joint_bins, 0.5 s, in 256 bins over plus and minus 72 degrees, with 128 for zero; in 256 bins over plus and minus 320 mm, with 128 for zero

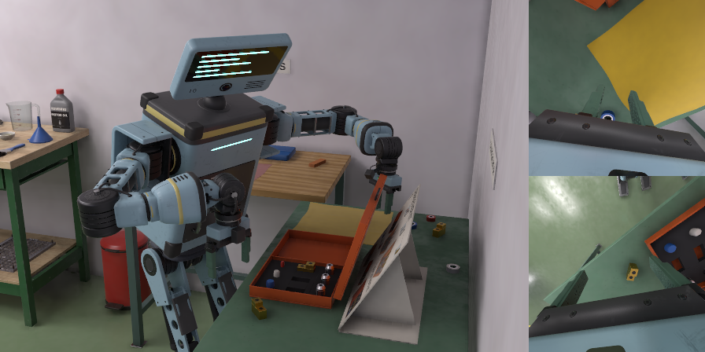R joints 97 60 -79 126 88 -95 66, 378 -258 1007, 0 0 -100, 0 100 0, 110. L joints 97 78 -85 109 89 -86 101, 409 428 976, -1 -4 -100, -94 35 0, 43. Torso joints 478. Base. Camera 1430 -1284 1739, -64 70 -32, 74 67 0

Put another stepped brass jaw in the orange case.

128 128 128 128 128 128 128 255 130 104 125 63 129 130 107 99 128 128 128 128
